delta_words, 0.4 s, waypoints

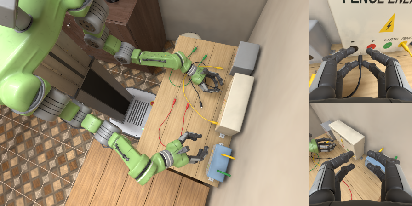R 30 736 44, 74 58 34, 42 0 -91, 31, tips 18 -24 147, 18 24 146, -18 24 146, -18 -24 146. L 145 923 341, 76 46 -45, -51 0 -86, 26, tips 18 21 147, 18 -21 146, -18 -12 145, -18 12 145. Base. Camera 1847, -19 94 28, 98 20 0

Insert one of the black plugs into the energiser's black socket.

R right 0 open 1t500499500i500500500m500500500r500500500 L right 13 down 6 away 10 ccw 9 close 1m500513494r500487494 B500500500
